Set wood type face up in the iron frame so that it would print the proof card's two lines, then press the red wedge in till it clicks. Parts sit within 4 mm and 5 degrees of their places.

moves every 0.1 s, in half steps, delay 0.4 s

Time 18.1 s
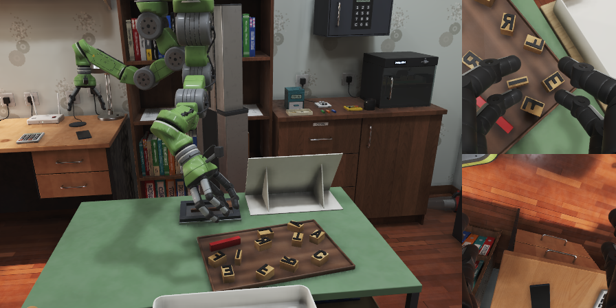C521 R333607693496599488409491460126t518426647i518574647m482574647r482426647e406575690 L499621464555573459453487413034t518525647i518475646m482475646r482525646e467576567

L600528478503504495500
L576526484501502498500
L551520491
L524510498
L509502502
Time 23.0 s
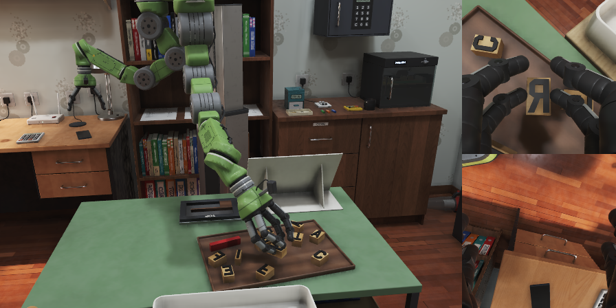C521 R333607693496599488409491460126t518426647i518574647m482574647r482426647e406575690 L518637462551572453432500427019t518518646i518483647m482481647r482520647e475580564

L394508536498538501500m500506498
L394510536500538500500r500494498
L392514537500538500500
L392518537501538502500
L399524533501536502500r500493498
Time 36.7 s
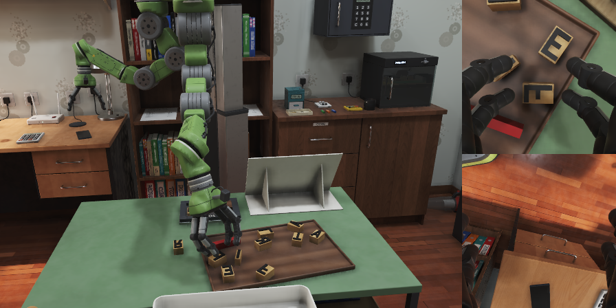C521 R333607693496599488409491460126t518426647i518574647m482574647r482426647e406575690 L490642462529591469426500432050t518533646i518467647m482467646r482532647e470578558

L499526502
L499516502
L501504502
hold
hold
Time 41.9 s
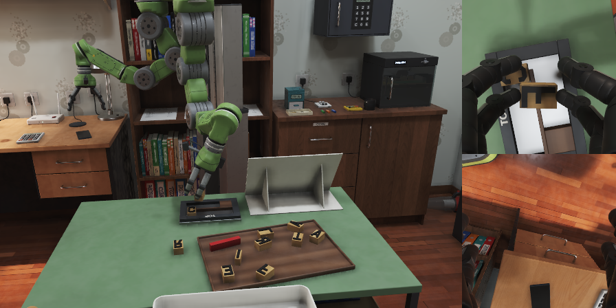C521 R333607693496599488409491460126t518426647i518574647m482574647r482426647e406575690 L467638535458591500502501600033t518525647i518476647m482474647r482526647e468598606

Lr500490497
hold
L502498501
Lr500489497
Lm500512497
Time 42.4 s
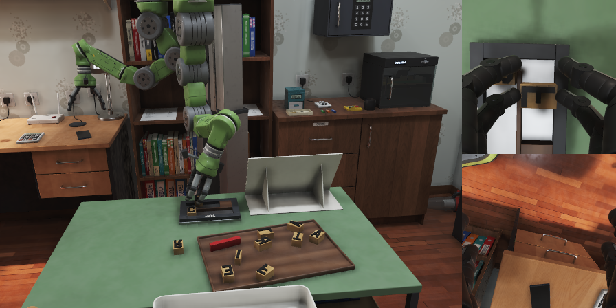C521 R333607693496599488409491460126t518426647i518574647m482574647r482426647e406575690 L467644537458591496491500600033t518525647i518476647m482474647r482526647e466600610

L500500500
L498502501500498500500
L496502501
L498506501
L500510500r500488497
L500512500m500513496
L502512499
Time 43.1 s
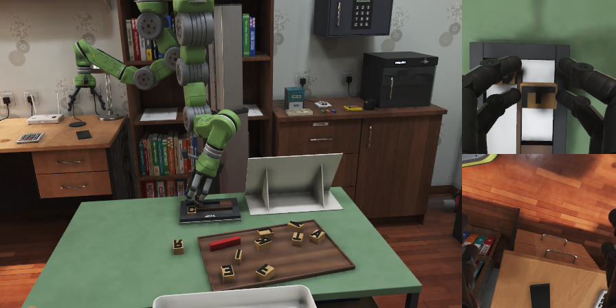C521 R333607693496599488409491460126t518426647i518574647m482574647r482426647e406575690 L466644537458591496491500600033t518525647i518476647m482474647r482526647e466600611

L502510501
L502508501
hold
L501502502
Lr500487497
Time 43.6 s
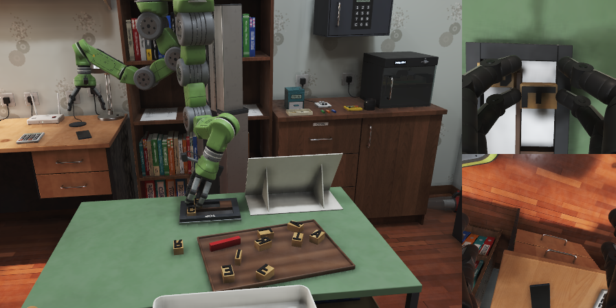C521 R333607693496599488409491460126t518426647i518574647m482574647r482426647e406575690 L466647537458591496491500600033t518525647i518476647m482475647r482526647e466601611

Lt500502500i500498500m500511497r500489497
Lt500507500i500492500m500505498r500495498
Lt500508500i500492500m500503498r500497498
Lm500502498r500499498
Lm500501499r500500499
Lm500500499r500501499
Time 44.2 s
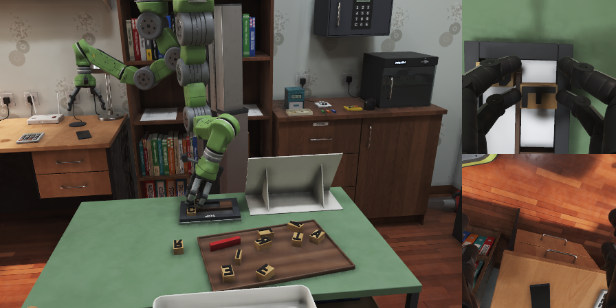C521 R333607693496599488409491460126t518426647i518574647m482574647r482426647e406575690 L466647537458591496491500600041t518529647i518472647m482474646r482526646e466601611

Lm500498500r500501500
Lm500497500r500502500
Lm500497501r500503501
Lm500496501r500504501
L500498500m500496501r500504501
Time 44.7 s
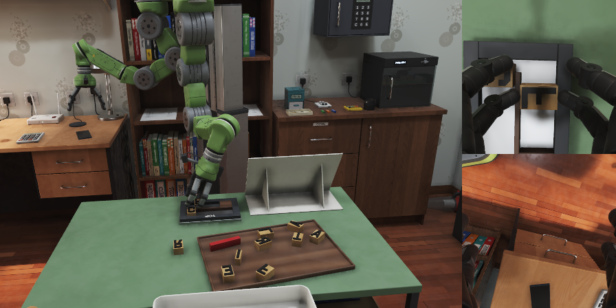C521 R333607693496599488409491460126t518426647i518574647m482574647r482426647e406575690 L466648537458591496491500600050t518533647i518468647m482473645r482528645e466601611

L500486500r500505501
L502470499498500501500
L518452489487508497500r500502501
L539440473472520495500
L560442460457532486500r500499500
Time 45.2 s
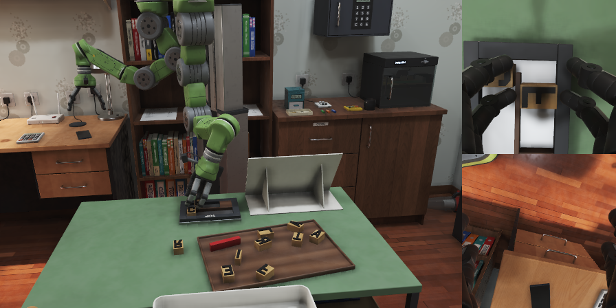C521 R333607693496599488409491460126t518426647i518574647m482574647r482426647e406575690 L466646537458591496491500600050t518533647i518468647m482468646r482533646e466600611

L574448452446540475500
L580458448447544462500
L580464448453546454500
L578470451463546446500
L577476453470544440500
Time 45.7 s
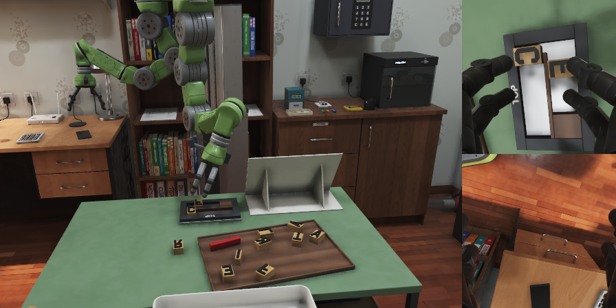C521 R333607693496599488409491460126t518426647i518574647m482574647r482426647e406575690 L477633529464591478513528595050t518533647i518467647m482467646r482533647e466599608

L573480456483544436500
L572484460495546433500
L571490463508546434500
L569496465518546435500
L568498466530546441500
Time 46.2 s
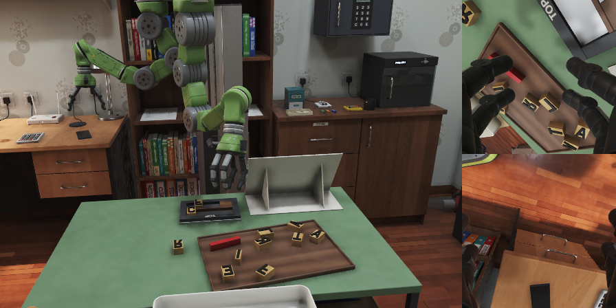C521 R333607693496599488409491460126t518426647i518574647m482574647r482426647e406575690 L498626516495591459565534568050t518533647i518467647m482467646r482533647e469599604

L565502471540546446500
L564508475548546454500
L563512479557546464500
L561516482562544476500
L560520484565544487500
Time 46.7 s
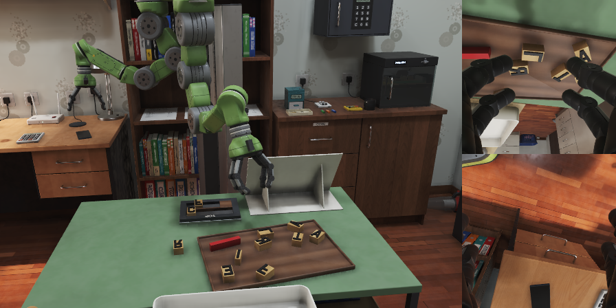C521 R333607693496599488409491460126t518426647i518574647m482574647r482426647e406575690 L517625508529591472592481533050t518533647i518467647m482467646r482533647e473597592

L562526490564546500500
L561530495563546512500
L556536500560546524500
L554540502551544530500
L539544506536532528500
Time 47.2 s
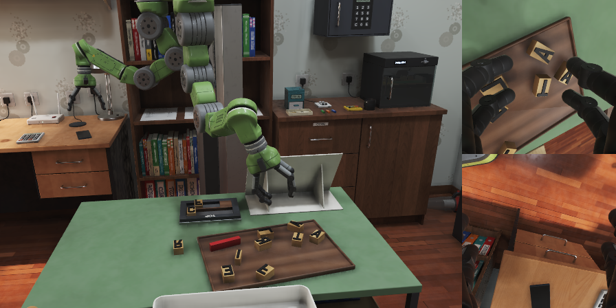C521 R333607693496599488409491460126t518426647i518574647m482574647r482426647e406575690 L535631504539591511589465470050t518533647i518467647m482467646r482533647e482588570

L522542507520518520500
L508528506506510509500
L501510504
L499500502498500501500
hold
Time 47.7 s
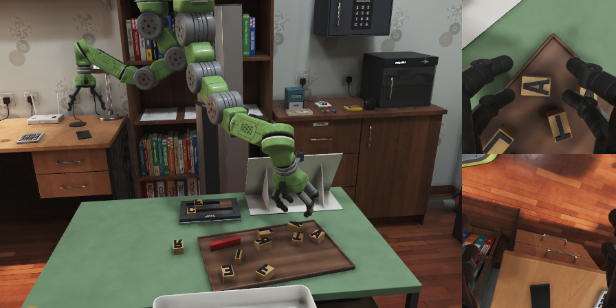C521 R333606693496599488409491460126t518426647i518574647m482574647r482426647e406575690 L545642505526591534579500439050t518533647i518467647m482467646r482533647e494576553

hold
hold
hold
L499512502
L499526502
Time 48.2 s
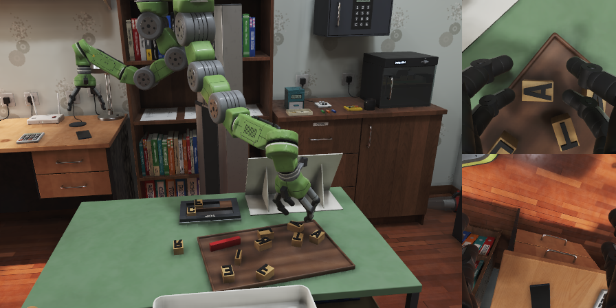C521 R333607693496599488409491460126t518426647i518574647m482574647r482426647e406575690 L545642505525591533579500439050t518533647i518467647m482467646r482533647e495576553

L499532504
L501526502
L501514502
L501504502
hold
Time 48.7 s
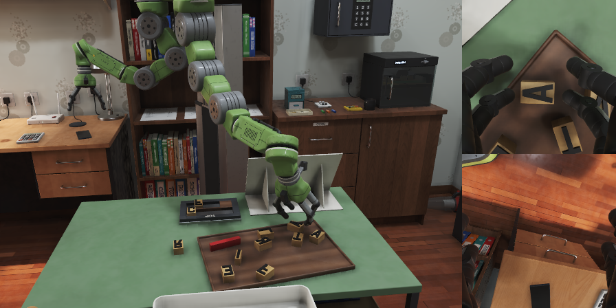C521 R333607693496599488409491460126t518426647i518574647m482574647r482426647e406575690 L545648505525591533579501439050t518533647i518467647m482467646r482533647e495577552

hold
Lt500495500i500505500m500505500r500495500
hold
Lt500495500i500506500r500495500
Lt500495500i500505500m500505500r500495500
Lt500496499i500506498m500505499r500494499
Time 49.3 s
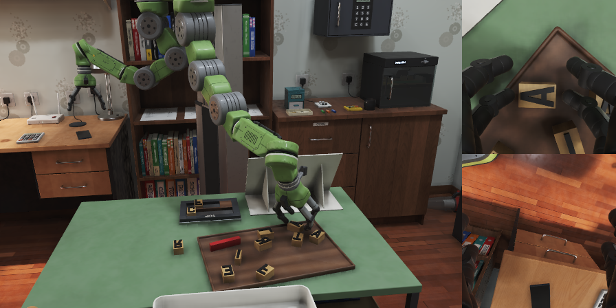C521 R333607693496599488409491460126t518426647i518574647m482574647r482426647e406575690 L545649505525591533579500439046t518531647i518469647m482469646r482531647e495577552

Lt500487496i500518494m500518495r500482494
Lt500481493i500528489m500529489r500471489
Lt500485494i500522491m500526490r500474490
Lt500509504i500487505m500501501r500500501
Lt500515506r500500501
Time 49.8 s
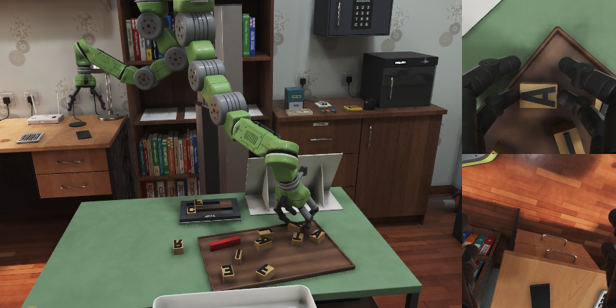C521 R333607693496599488409491460126t518426647i518574647m482574647r482426647e406575690 L545649505525591533579500439028t518523645i518479645m482474646r482526646e495577552

L501488502
L501470502r500498500
L486454508m500503500r500497500
L458448521499496498500
L429454537502488499500m500504500
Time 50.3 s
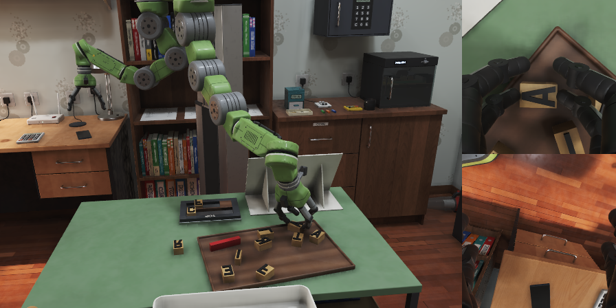C521 R333607693496599488409491460126t518426647i518574647m482574647r482426647e406575690 L545648505525591533579500439029t518524647i518478646m482473647r482527647e495577552

L409464547502476499500m500504499r500496499
L397476550502460501500
L393484551502442501500m500505498r500495499
L399490547502430501500
L408494545502422501500r500495499
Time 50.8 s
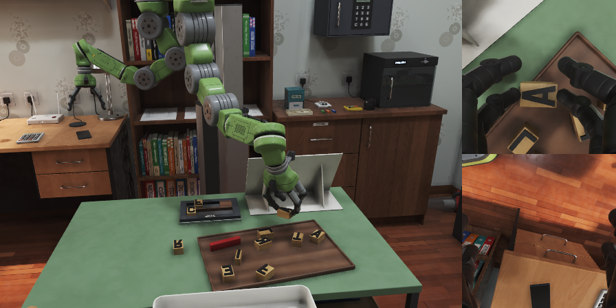C521 R333607693496599488409491460126t518426647i518574647m482574647r482426647e406575690 L532637511524591534584499445033t518525647i518476647m482474648r482527647e487580561

L419496540503420503500
L427496538501418504500m500505498r500494498
L433498536501418502500
L439500535502420501500r500493498
L443502534503420503500m500506499
